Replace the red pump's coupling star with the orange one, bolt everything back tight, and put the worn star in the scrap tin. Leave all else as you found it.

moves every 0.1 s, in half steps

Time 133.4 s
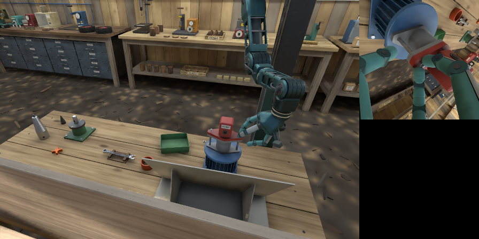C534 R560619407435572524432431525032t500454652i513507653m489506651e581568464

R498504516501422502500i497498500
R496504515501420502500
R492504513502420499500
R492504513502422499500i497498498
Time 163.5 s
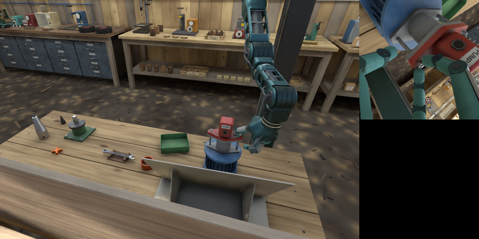C534 R559618406463572559461430560034t500454652i512507652m486508653e575553447

R511502512500424500500m503499500
R508502512500422500500m504498500
R506502513500420500500i498499500m504497500
R503502512500420500500i497498499m504497499
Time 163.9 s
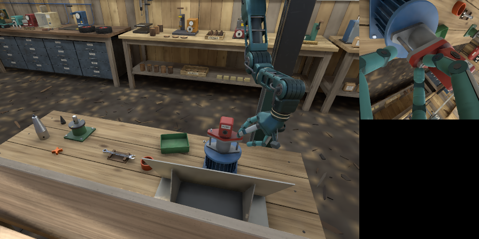C534 R560619407440572533437431535034t500454652i514508653m488507653e581565460

R502502513501422502500i495497499m504497498
R499502513501424502500i494497498m504498497
R499502513501422502500m502499497
R496504512503422501500
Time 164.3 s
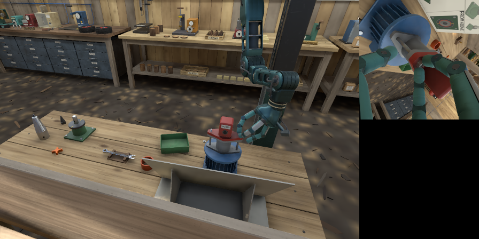C534 R560618409431572495428431496033t500454652i512507653m488507653e581575476

R494504513503422501500
R493500512500428500500
R496492508500454500500
R498484504
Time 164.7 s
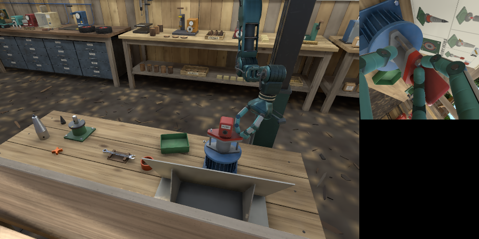C534 R560617410441572463439431463030t500454652i510506652m489506651e579580488

R499488503503496501500i502501499m499500502
R502494499i504502501
hold
hold
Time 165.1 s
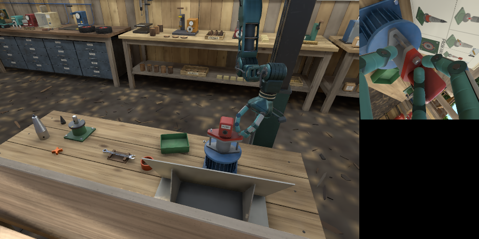C534 R560616410441572463439431462033t500454652i512507652m488507653e579579488

R502500496500548500500
R504500488500596500500
R506500479500614500500
R501502480500614500500
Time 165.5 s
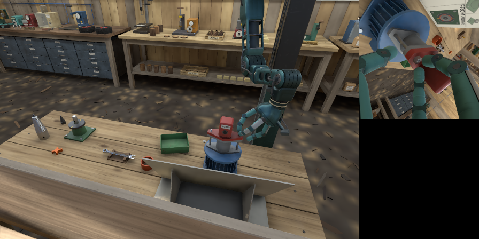C534 R560616408431572507429430507033t500454652i512507653m488507653e582574473

R495500482500614500500
R491500487499616498500
R489502491499616498500
R488506493499606498500
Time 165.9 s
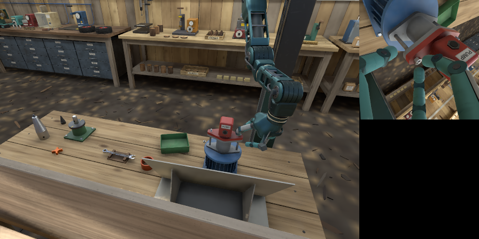C534 R559616406454572553453430554033t500454652i512507653m488507653e578558452

R493512497500566500500
R498516501500520500500
R506512506500472500500
R511506509497438499500m501500499
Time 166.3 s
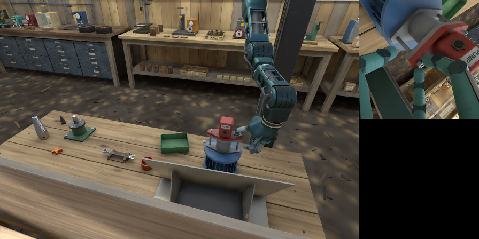C534 R559619406463572559461430560035t500454652i513507653m486508654e575553447

R511502512498424501500m503499498
R508502512500422500500i498499499m503498497
R505502511503422501500i496498498m503498497
R505502511501422502500i494497497
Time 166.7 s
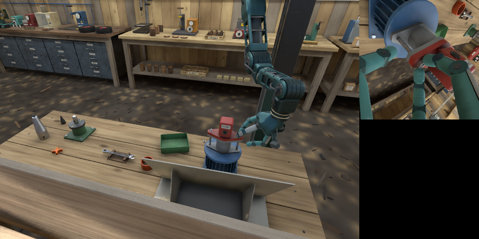C534 R560619408437572529435431530034t500454652i514508653m488507651e581565460

R503500512500422500500i493496496m503499499
R502500513502424499500i492495496m503498501
R500502514503422501500i491495496m505497500
R497502514501422502500
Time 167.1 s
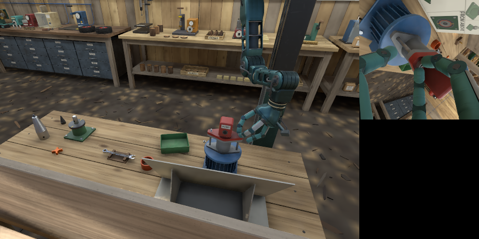C534 R560618409431572490429431490032t500454652i511506652m488507653e581575476

R494504513501422502500
R493502512501428502500i503502501m500500499
R494494509502456499500i506503503
R496488501502492499500i509505504
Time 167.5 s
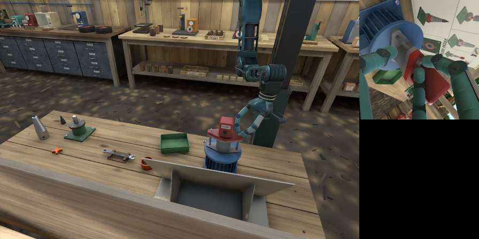C534 R560617410441572463438431463033t500454652i513508653m488507652e579580488

R501488490503544501500i505503503
R506496484501590502500i499500500
R507498481500612500500i496498498
R502500482500614500500
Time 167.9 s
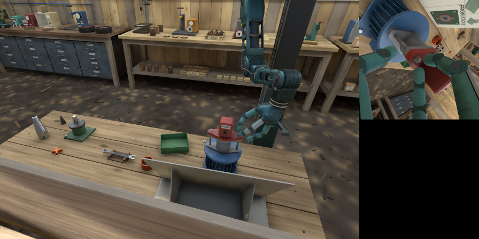C534 R560616408430572500428430499035t500454652i515508654m488507652e582574473

R494498484500614500500
R491500487499614498500
R489504491499616498500
R488508493499608498500
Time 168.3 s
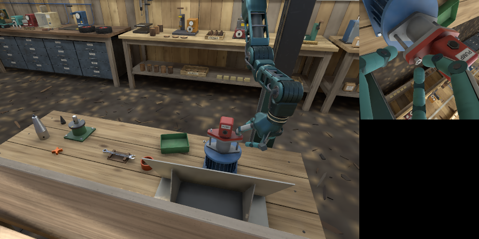C534 R559616406460572557458430558034t500454652i513507653m488507652e578558452

R493512497500568500500
R498516501500518500500
R506512506500470500500
R511504509497438499500
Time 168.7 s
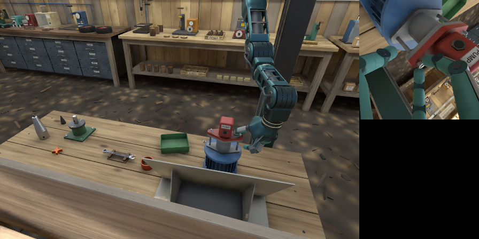C534 R559618406466572561465430562034t500454652i513507653m487508652e575553447

R511502512497426499500m502499500
R508502512500422500500i498499499m503498500
R505502511503422501500i496497499m503498501
R503502512501422502500i494496498
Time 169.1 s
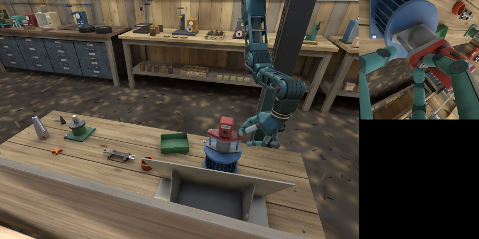C534 R560618407439572533437431535035t500454652i514508653m487507653e581565460

R502502513501422502500i492496497m504498499
R500502514503422501500m505497497
R498502516503422501500i493496496m504498497
R497502514500422500500m503499497
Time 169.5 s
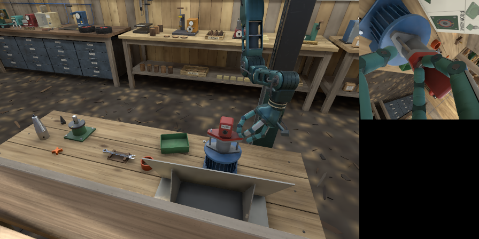C534 R560618409431572490429431490033t500454652i512507653m487507653e581575476

R494504513500422500500
R494502513501428502500
R497492509503454501500
R496484505503482501500
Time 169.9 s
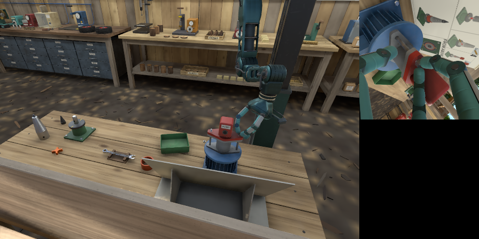C534 R560617410441572463439431462029t500454652i508505650m489507652e579580488

R498488501i504502502m500500501
Ri509505504
Ri506504503
Ri502501501
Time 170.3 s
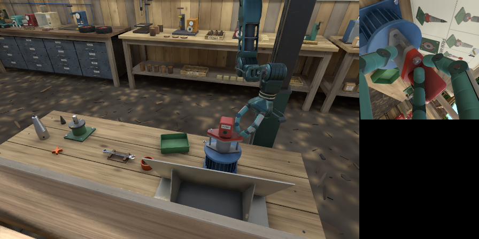C534 R560616410441572463439431462034t500454652i514508653m488507653e579580488

R501500502500508500500
R503500493500548500500i499499499
R504500485500590500500
R504498481500610500500
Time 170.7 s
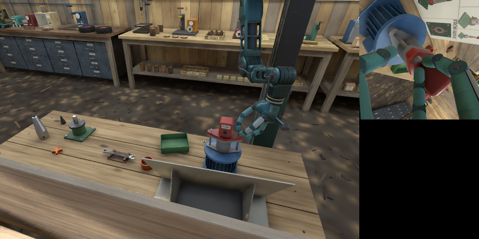C534 R560616409432572485430431484033t500454652i512507652m488507653e581576479

R501500480500614500500
R496500483500614500500
R492500488499616498500
R487502492499616498500
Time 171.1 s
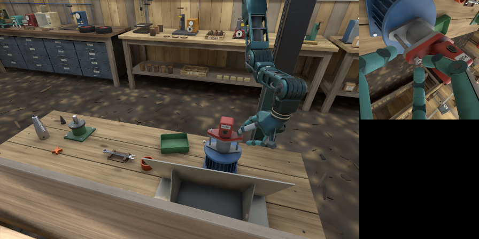C534 R560616407444572542442430542033t500454652i512507652m488507653e580562457

R487506492499608498500
R492512496500566500500
R500516500500518500500
R507512507498472501500
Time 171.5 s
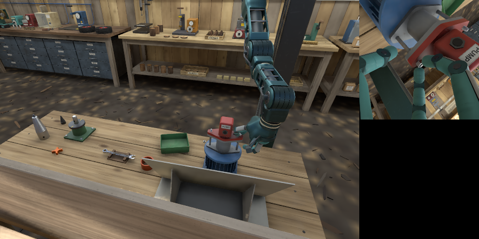C534 R559618406470572563468430564034t500454652i512507652m487508653e574551446

R511506509497438499500m501500499
R511502512500424500500m502499498
R508502512500422500500i498499500m503498497
R505502511500422500500i497498500m503498498
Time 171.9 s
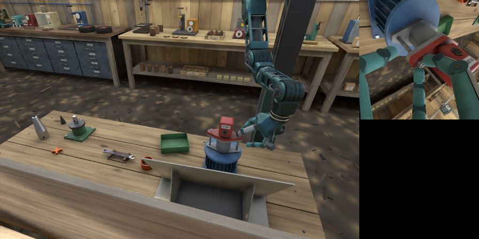C534 R560618407442573537439431540034t500454652i514508653m488507651e580563457

R503502512501422502500i495497499m503499499
R504502514503422501500i494496499m502499501
R502502513503422501500i493496497m503498501
R497502514501422502500
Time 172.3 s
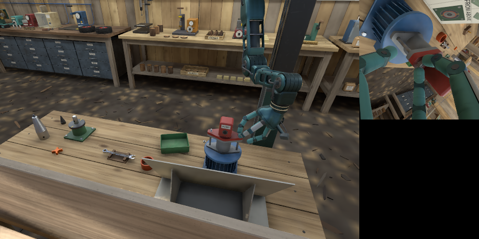C534 R560618408431572505428431506033t500454652i513507654m488507653e582573472

R496502515501422502500i494497496m503498500
R494504513502422499500i496498497
R493502512502428499500
R496494508501454502500
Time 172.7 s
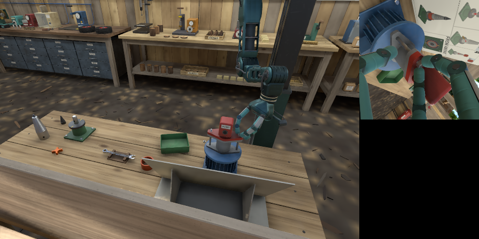C534 R560618410440572465437431464033t500454652i511507652m488507654e580579487

R497486502501490502500
R502488492503544501500i502501501m499500498
R506494484500590500500m498501499
R507498481500612500500
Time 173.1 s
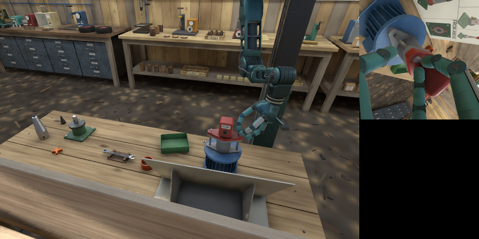C534 R560616409431572492429430492032t500454652i512507652m489507652e581576479

R501500483500616500500
R494500484500616500500
R491500487499614498500
R489502491499614498500
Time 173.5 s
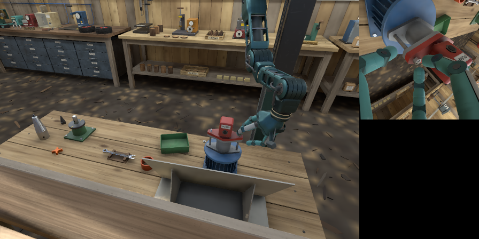C534 R559616406449572547447430549033t500454652i512507653m488507652e580562456

R488508493499606498500
R493512497500568500500
R498516501500518500500
R506512506499470498500
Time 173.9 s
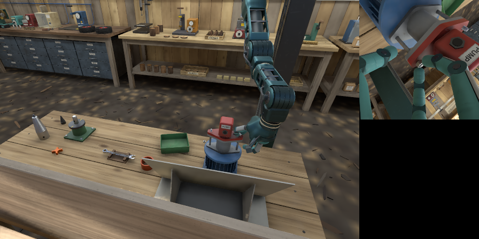C534 R558618406471571564470430565033t500454652i512507653m488507652e574551446

R511504509499440498500
R511502512500426500500i499499499m502499500
R508502512500422500500i497498499m503498500
R506502513500420500500i496498498m503498500
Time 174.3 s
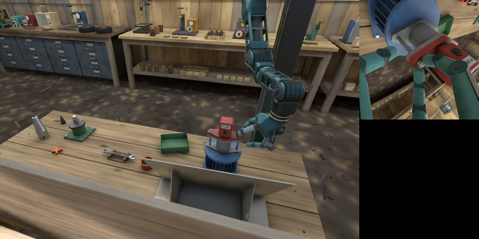C534 R560618407445572542442431544034t500454652i513508653m487507653e579562456

R504502514501420502500i495497498m504498500
R503502515501422502500m504498498
R502502513501422502500i494497497
R500502514501422502500
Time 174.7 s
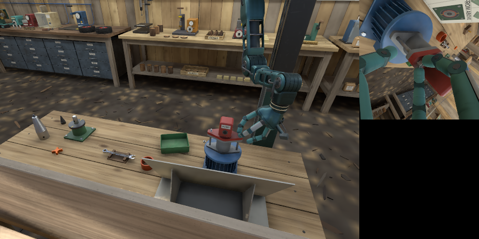C534 R560618408430572500428430501033t500454652i512507653m488507653e582573472

R497502514503420501500
R496502512503420501500
R496500512500426500500
R498492508500454500500
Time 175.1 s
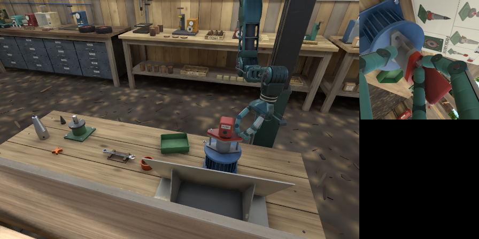C534 R560618410439572467436430467033t500454652i512507652m488507653e580579487

R499484503
R500488500i503501501m499501500
hold
Ri504502502
